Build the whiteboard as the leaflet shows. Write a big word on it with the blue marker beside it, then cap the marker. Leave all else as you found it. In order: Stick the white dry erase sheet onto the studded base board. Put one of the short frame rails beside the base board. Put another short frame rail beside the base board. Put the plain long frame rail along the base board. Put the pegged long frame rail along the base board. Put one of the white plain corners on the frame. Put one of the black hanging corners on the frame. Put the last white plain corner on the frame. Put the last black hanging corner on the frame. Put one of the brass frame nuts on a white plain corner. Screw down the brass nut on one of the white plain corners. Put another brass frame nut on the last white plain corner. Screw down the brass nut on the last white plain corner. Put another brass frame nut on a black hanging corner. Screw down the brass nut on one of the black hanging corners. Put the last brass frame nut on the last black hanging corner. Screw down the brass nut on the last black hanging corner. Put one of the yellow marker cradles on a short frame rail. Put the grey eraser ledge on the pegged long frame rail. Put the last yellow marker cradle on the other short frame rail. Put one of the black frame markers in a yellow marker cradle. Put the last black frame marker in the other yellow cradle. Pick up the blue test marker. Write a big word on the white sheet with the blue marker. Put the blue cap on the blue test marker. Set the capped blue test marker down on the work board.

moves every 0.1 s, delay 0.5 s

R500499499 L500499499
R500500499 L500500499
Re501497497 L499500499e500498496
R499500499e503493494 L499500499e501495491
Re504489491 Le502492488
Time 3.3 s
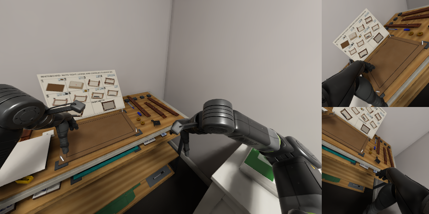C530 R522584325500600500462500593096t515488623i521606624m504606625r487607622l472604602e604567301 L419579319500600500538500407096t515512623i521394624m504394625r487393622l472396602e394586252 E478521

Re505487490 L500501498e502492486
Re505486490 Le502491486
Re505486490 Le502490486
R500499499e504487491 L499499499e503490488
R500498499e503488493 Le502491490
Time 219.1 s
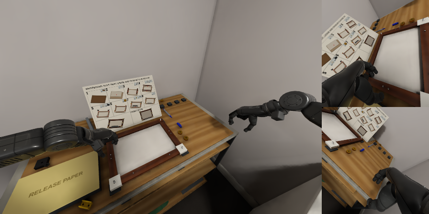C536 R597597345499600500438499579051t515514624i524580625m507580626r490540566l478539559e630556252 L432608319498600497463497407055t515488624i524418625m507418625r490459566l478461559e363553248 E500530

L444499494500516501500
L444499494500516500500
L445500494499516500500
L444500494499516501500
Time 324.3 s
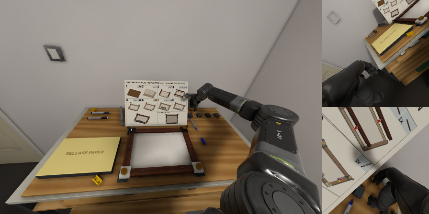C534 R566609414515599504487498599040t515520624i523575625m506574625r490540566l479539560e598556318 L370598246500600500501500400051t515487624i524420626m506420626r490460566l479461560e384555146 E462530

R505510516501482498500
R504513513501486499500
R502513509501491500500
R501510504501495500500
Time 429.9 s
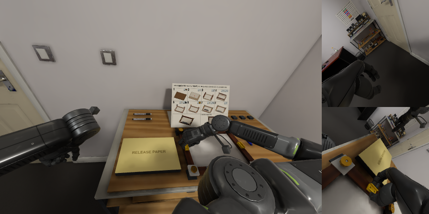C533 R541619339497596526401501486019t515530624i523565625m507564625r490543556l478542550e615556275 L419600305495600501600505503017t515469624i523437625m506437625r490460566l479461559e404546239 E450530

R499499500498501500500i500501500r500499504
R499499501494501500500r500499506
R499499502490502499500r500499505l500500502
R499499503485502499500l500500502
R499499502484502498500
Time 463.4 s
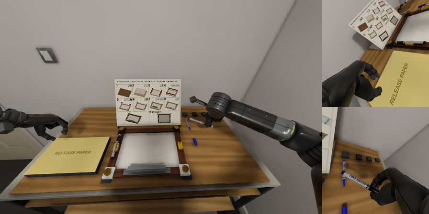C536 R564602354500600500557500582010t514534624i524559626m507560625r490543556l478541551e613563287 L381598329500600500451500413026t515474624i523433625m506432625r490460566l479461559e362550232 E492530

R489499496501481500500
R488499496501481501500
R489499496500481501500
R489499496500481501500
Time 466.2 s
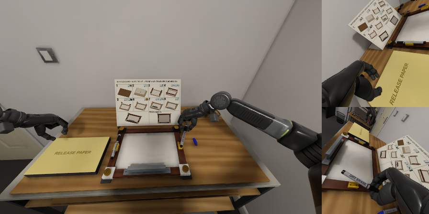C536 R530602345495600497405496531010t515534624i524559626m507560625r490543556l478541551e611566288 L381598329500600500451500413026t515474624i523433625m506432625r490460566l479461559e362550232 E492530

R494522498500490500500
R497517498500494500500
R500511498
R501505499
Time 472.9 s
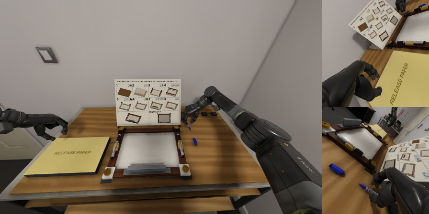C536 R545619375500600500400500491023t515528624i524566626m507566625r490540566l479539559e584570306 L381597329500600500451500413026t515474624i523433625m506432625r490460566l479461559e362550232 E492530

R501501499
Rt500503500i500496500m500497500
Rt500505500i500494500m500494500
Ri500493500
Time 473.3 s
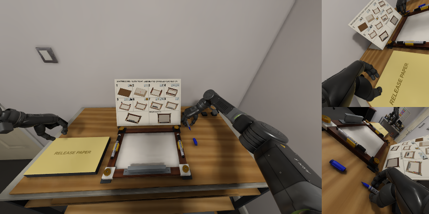C536 R545624375500600500400500491023t515528624i524566626m507566625r490540566l479539559e584572305 L381597329500600500451500413026t515474624i523433625m506432625r490460566l479461559e362550232 E492530

R502501499500500499500t500505500i500492499m500494500
Rt500504500i500491499m500494500
Rt500504500i500491499m500494500
Rt500501499i499497499m500499499
Rt501506498i499497498m499498498r500500499
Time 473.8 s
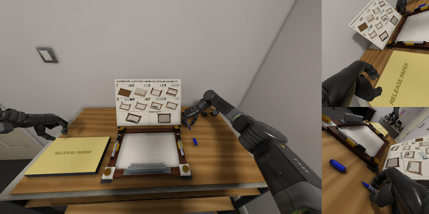C536 R545624375499600501400499491016t515531624i524563626m507562626r490540566l479539559e583572306 L381598329500600500451500413026t515474624i523433625m506432625r490460566l479461559e362550232 E492530

Rt501510497i498496498m499497498r500500497l500500497
hold
Rr500500497l501500497
Ri499495498m500496498r500500497l501501498
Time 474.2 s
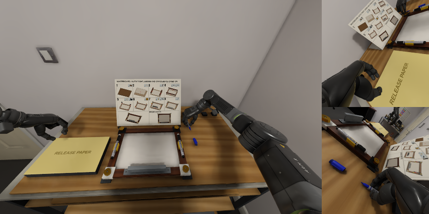C536 R545624375500600501400500491008t515533625i525557626m507557626r490540566l479539559e583572306 L381598329500600500451500413026t515474624i523433625m506432625r490460566l479461559e362550232 E492530

Rr500500497l501501498
Rr500500497l500500498
R501501499r500500497l500500498
hold
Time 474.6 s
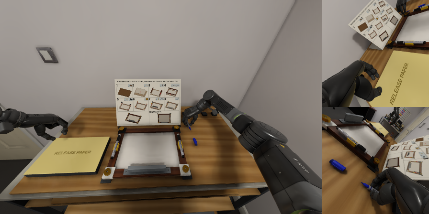C536 R545624375500600501400500491007t515535624i524557626m506558625r490540563l479539557e583572306 L381597329500600500451500413026t515474624i523433625m506432625r490460566l479461559e362550232 E492530

R501500499r500501497l500501498
R501499499
R501495499
R501490499r499501499l500501499
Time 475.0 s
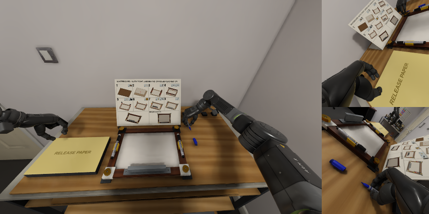C536 R545624375500600501400500491007t515535624i524557625m506557625r491540560l479540554e583572306 L381597329500600500451500413026t515474624i523433625m506432625r490460566l479461559e362550232 E492530

R500481497
R498473492
R495466485501500500500r500502499e521488492
R491462477502500501500e529487487
R485464470503501501500
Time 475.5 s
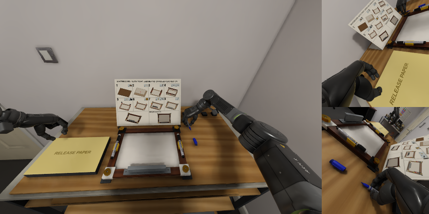C536 R545623375500600500400500491007t514535624i524557625m506557625r491541557l479541552e584571305 L381597329500600500451500413026t515474624i523433625m506432625r490460566l479461559e362550232 E492530

R478473466503501501500
R469483467503501501500
R460492471503501501500
R453497475503501500500
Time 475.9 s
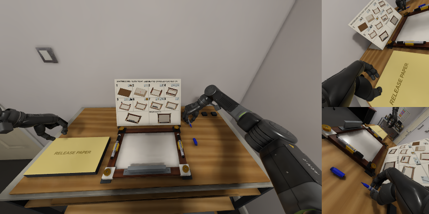C536 R544614372501600501400501491007t514535624i524557625m506557625r490542556l478542551e589568304 L381597329500600500451500413026t515474624i523433625m506432625r490460566l479461559e362550231 E492530

R449499478503501500500
R449501480504501501500e486499509
R449502480504501501500
R452507481504501501500
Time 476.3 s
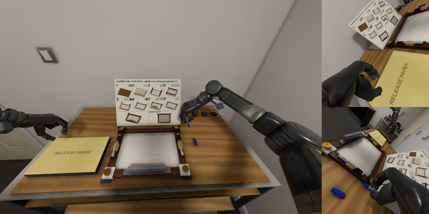C536 R533602358500600507400500492007t514535624i524557625m506557625r490543556l478542551e600566298 L381597329500600500451500413026t515474624i523433625m506432625r490460566l479461559e362550232 E492530

R455516483503501501500
R463524486502500501500
R471528488502500501500
R482526491
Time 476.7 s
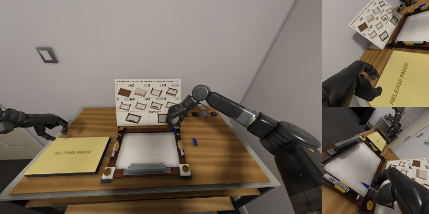C536 R514603351500599511400501494007t514535624i524557625m506557625r490543556l478542551e596567300 L381598329500600500451500413026t515474624i523433625m506432625r490460566l479461559e362550232 E492530

R491519495
R497513498501500500500
R500511499
R501509500
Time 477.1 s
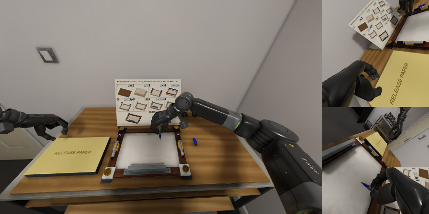C536 R494611344500599515400500495007t514535624i524557625m506557625r490543556l478542551e586571305 L381598329500600500451500413026t515474624i523433625m506432625r490460566l479461559e362550232 E492530

R501505500
R501503499
hold
hold
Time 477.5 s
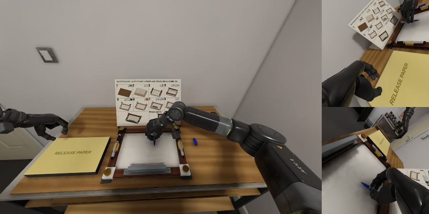C536 R490618342500599516400500495007t514535624i524557625m506557625r490543556l478542551e584574305 L381598329500600500451500413026t515474624i523433625m506432625r490460566l479461559e362550232 E492530

hold
Rt500505499i500498500m500499500
Rt500499500i500499500m500499500
Ri500501500m500501500
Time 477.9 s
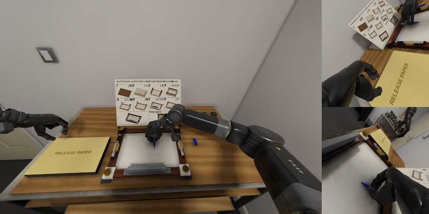C536 R490621342500599517400500495007t514535624i524557625m506557625r490543556l478542551e584576304 L381598329500600500451500413026t515474624i523433625m506432625r490460566l479461559e362550232 E492530

Rt500498500i500502500m500502500
Rt500498500i500503500m500503500
hold
Rt500499500i500503500m500502500r500499502l500499501
Rt501500500r500497503l500499504
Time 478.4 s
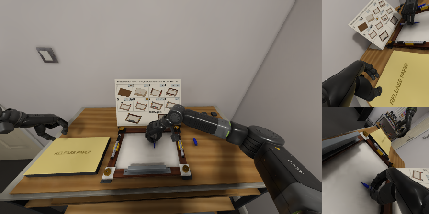C536 R490621342500599517400500495009t514534625i524557626m506558625r490543556l478542551e584576305 L381598329500600500451500413026t515474624i523433625m506432625r490460566l479461559e362550232 E492530

R501499500498500500500m500501500r500499505l500499503
R502500501493500500500r500499503l501499506
R502501502490500500500r500501505
R502502503489500500500r500499505e491499504
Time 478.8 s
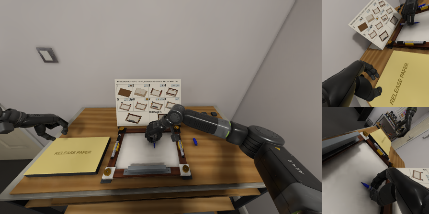C536 R490621342500599517400500495013t514532625i524560626m506560625r490543556l478542551e584576304 L381598329500600500451500413026t515474624i523433625m506432625r490460566l479461559e362550232 E492530

R501502502491500500500l500500502
Rr500500502
Rr500500501l500499501
hold
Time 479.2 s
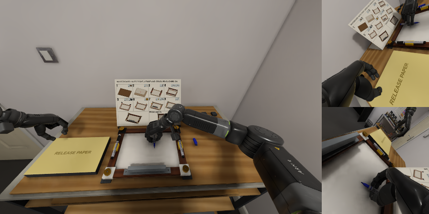C536 R490621342500599513400500495015t515531625i524562626m506561625r490541560l478540555e583576305 L381598329500600500451500413026t515474624i523433625m506432625r490460566l479461559e362550232 E492530

Rt500506500i500494500m500495500
hold
Ri500493500m500495500
Rt500502499i500498499m500499499
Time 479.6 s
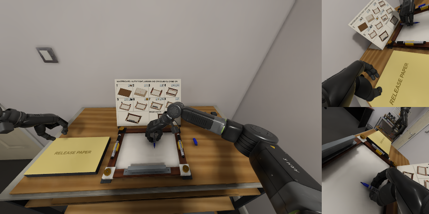C536 R490622343500600500400500495015t515532625i524562626m506562625r490540565l479540559e580576306 L381598329500600500451500413026t515474624i523433625m506432625r490460566l479461559e362550232 E492530

Rt501511496i499495497m499495497r500500499l500500499
Rt502520493i498491496m499492496r500500497l501500497
Rt503525490i497489496m499489495
Rr500500497l501501497
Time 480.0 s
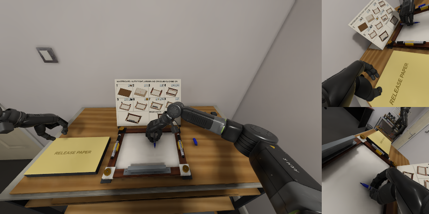C536 R490622343500600500400500495009t515534625i524558626m507558626r490540566l479539560e580576306 L381597329500600500451500413026t515474624i523433625m506432625r490460566l479461559e362550232 E492530

Ri498488496r500500497l501501497
hold
Rr500500497l500500498
Rr500500497l500500498
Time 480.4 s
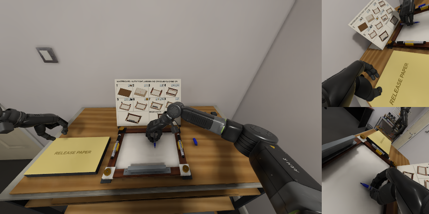C536 R490622343500600500400500495007t515536624i524557625m506558625r490540563l479539557e580576306 L381598329500600500451500413026t515474624i523433625m506432625r490460566l479461559e362550232 E492530

hold
hold
R502499498500500500500r499501498l500501498
R501496498
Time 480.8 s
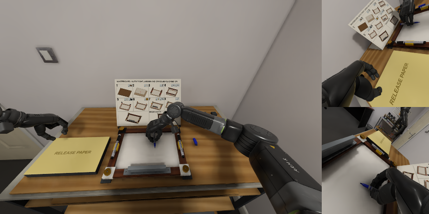C536 R490622343500600500400500495006t515536624i525556626m506558625r491540560l479540554e580576306 L381598329500600500451500413026t515474624i523433625m506432625r490460566l479461559e362550232 E492530

R496492497502500500500
R490489494505500501500
R480490489510500501500r500502499l500501500
R472491484514500501500
R465493481516500500500
